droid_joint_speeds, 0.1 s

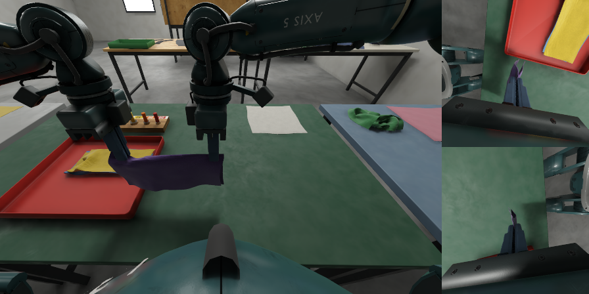R joints 122 13 -102 100 -53 82 -8, 347 15 192, -11 1 -99, -99 1 11, 2. L joints 110 56 -89 119 -66 102 156, 349 214 192, -10 -1 -100, 100 0 -10, 2. Torso joints 319. Base. Head 0 43. Camera 112 -1 432, 73 0 -68, 0 -100 0

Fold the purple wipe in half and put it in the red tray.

[0.01, -0.01, 0.00, 0.00, 0.00, 0.00, 0.01, 1.00, 0.00, 0.02, 0.00, 0.02, 0.00, 0.00, 0.00, 0.99, 0.000, -0.014, 0.157, 0.00, 0.00, 0.00]
